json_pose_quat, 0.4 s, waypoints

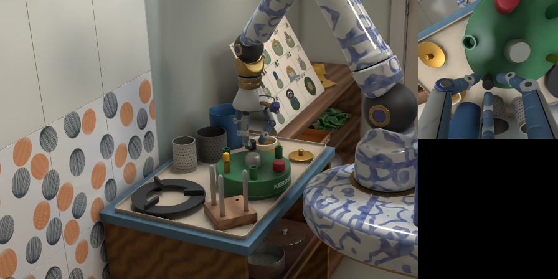R 452 -132 895, 0 0 -100, 79 61 0, 35, tips 0 -26 147, 22 13 147, -22 13 146. Base. Camera -292 1380 1610, 46 -80 -39, -88 -48 -6
{"arm": {"position": [0.452, -0.132, 0.895], "rotation": [0.003, 0.441, 0.897, 0.000], "gripper": 0.035, "thumb": [0.000, -0.026, 0.147], "index": [0.022, 0.013, 0.147], "middle": [-0.022, 0.013, 0.146]}, "base": [0.000, 0.000, 0.000]}

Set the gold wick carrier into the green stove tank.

{"arm": {"position": [0.452, -0.132, 0.909]}}
